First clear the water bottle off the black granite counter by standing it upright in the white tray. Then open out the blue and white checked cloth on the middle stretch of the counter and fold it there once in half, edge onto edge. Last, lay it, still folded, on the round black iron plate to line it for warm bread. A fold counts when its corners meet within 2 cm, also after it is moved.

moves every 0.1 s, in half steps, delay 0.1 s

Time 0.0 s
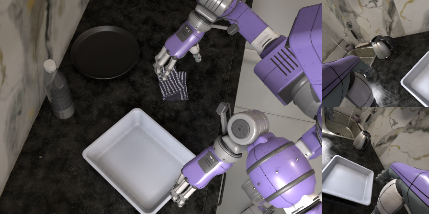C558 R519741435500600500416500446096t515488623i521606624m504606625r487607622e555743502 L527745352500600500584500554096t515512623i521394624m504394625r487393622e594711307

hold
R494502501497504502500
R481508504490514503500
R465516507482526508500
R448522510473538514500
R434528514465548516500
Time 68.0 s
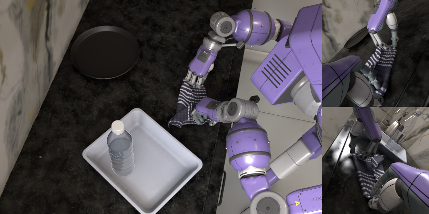C558 R540810471496600494440493420001t515538625i521556625m504553626r487556622e625778499 L544810435497600502576504435011t515469625i521444625m504441625r487441622e576769343

Rt500505500i500495500m500494500r500495500 L497504502t500495500i500505500m500505500r500505500
R499504498t500508499i500494499r500495500 L495504503t500495500i500506499m500505500r500505500
Rt500504499i500493499r500495500 Lt500495500i500506499m500505500r500505500
Rt500507498i499496499r500496500 Lt500493500i500505499m500505500r500505500
Rt501512496i499494498m501495497 Lt500492500m500506500r500506500
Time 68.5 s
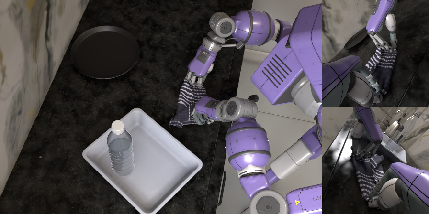C558 R539810470495600494440492420000t515537626i522552626m503550627r487549622e625778499 L544810435497600503576504435003t515466625i521449626m504447626r487448622e576769344

Rt501518494i498492497m501494497 Lt500490499m500506499
Rt502520493i499491496m501493496 Lt501491497i499505498m500503498
Rm501493497 Lt501485495i499508497m501504497
Lt502480493i498511496m501506497
R495498503 L495500499500502500500t502479493i498511495
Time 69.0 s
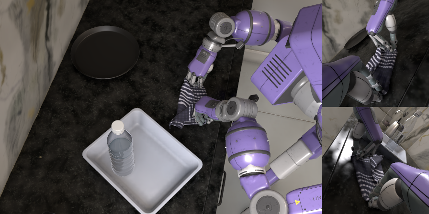C558 R539810470495600494440492420000t515537626i522550626m504549627r487547622e625778499 L544810436497600503576504435000t514464626i522449626m504449626r487453622e576769344

R487484501 L486486499502504499500
R475462501502502499500t501521494 L474462499506508499500
R463440501502504499500 L465440500508514498500
R459428501501504497500 L458430499511516498500e485440486
R462424502498504501500t502521493 L453426500516514500500e482416478
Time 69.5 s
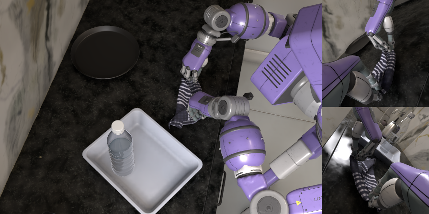C558 R533800470496600495439494421000t515537626i522550626m504549627r487547622e618776503 L538800436498600507571506429000t514463626i521448626m504450626r487453622e575765342

R466428502497506502500 L455428499520510502500e489418474
R470430501496506505500 L457428498524510505500e494430478
R474436504494506506500 L458434499524508505500e500456481
R474434504494506506500 L456434500525508504500e502470485
R472436503494508506500 L458438499524508505500e501470490
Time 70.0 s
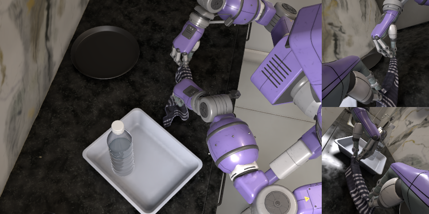C558 R524780471493599492435489425000t515537626i522550626m504549627r487547622e606769509 L525780436497596527563523426000t514463626i521448626m504450626r487453622e572746337

R467436503494508506500 L454438497521506504500e501468495
R464436503495508503500 L453436500520504502500e498470508
R462438502495508503500 L454438501517502501500i499513495e498474513
R454438501498510504500 L453438500515500502500e497472518
R452438501498510504500 L453440500513500502500e496476525
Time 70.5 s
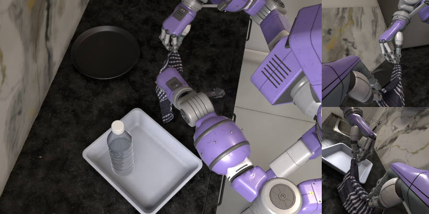C558 R513761471488598487429483432000t515537626i522550626m504549627r487547622e591761512 L512761437496589545559539429000t514463626i521448626m504450626r487453622e572736339

R456444500498508504500 L457444498513500502500e496476525
R466462502498506504500 L469462499510500501500e496484521
R479478501 L481478500e498490515
R491490501 L494490501503500501500e500494504
R498496501
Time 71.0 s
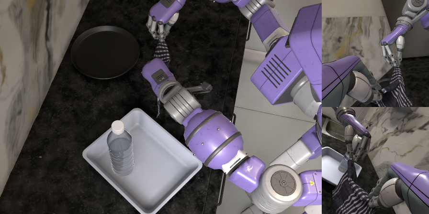C558 R505751471485598486426480435000t514537626i522550626m504550627r487547622e583756512 L504751437495586551558544432000t514463626i521448626m504450626r487453622e571732343

L499502498
hold
hold
hold
hold
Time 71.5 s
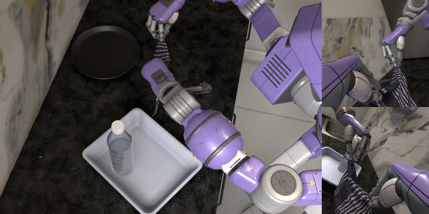C558 R505751472485598486426480435000t514537626i522550626m504550627r487547622e582755512 L504751437495585552558545432000t514463626i521448626m504450626r487453622e571732343

hold
hold
hold
hold
hold
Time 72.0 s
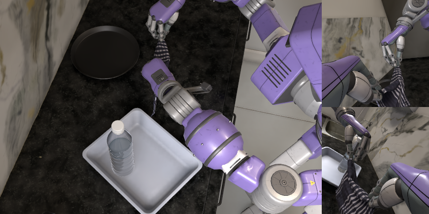C558 R505751472485598486427480435000t514537626i522550626m504550627r487547622e582755512 L504751437495585552558545432000t514463626i521448626m504450626r487453622e571732343

hold
hold
hold
hold
hold
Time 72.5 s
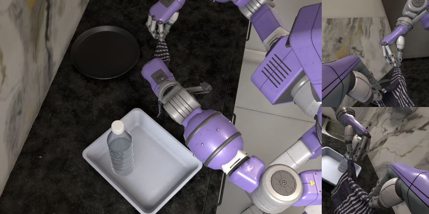C558 R505751472485598486426480435000t514537626i522550626m504550627r487547622e582755512 L504751437495585552558545432000t514463626i521448626m504450626r487453622e571732343

hold
hold
hold
hold
hold
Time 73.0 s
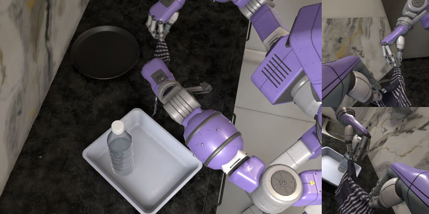C558 R505751472485598486426480435000t514537626i522550626m504550627r487547622e582755512 L504751437495585552558545432000t514463626i521448626m504450626r487453622e571732343

hold
hold
hold
hold
hold
